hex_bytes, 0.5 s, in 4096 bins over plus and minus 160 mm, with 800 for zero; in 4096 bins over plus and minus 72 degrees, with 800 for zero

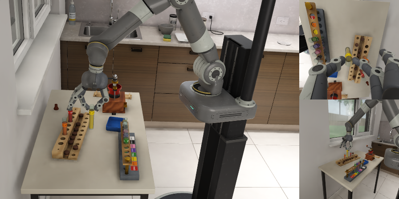R -189 800 1458, -8 100 0, -100 -8 -6, 17, tips 0 -22 175, 30 95 176, 0 18 177, -30 95 176. Base. Camera 1059, 4 45 89, 100 -9 0

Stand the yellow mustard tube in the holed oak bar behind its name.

A6628487A80B8077C8FBE800800800800800800800800800800800800800800800
